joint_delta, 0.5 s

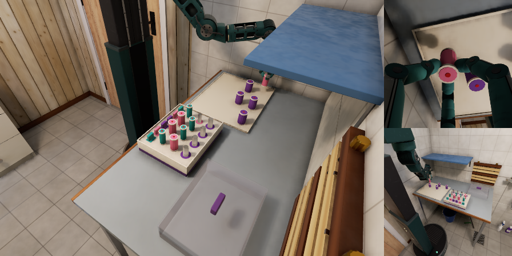R joints -32 35 64 14 -61 157, 536 318 943, 1 0 -100, -61 -79 0, 21, tips 0 -19 151, 17 10 150, -16 9 151. Torso joints 794. Base. Camera 776 -705 1468, -41 60 -68, 81 59 4

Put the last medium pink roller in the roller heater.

R622354827497315526485t500521489i472484481m528484481
